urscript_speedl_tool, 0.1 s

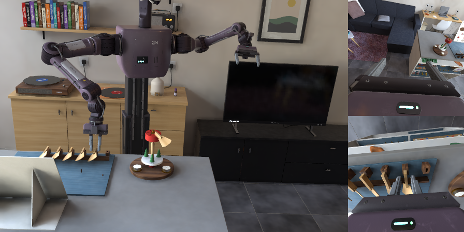R -341 801 1588, 0 96 -29, 100 1 3, 26. L 446 434 2032, -1 53 -85, -100 -5 -2, 110. Base. Camera 855, 2 36 93, 100 -5 0

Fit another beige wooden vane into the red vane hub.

speedl(in_tool([0.000, 0.000, 0.000, 0.00, 0.00, 0.00]), a=5) # right
rq_move(195) # right
speedl(in_tool([0.000, 0.000, 0.000, 0.00, 0.00, 0.00]), a=5) # left
rq_move(0) # left
set_base([0.000, 0.000, 0.00])
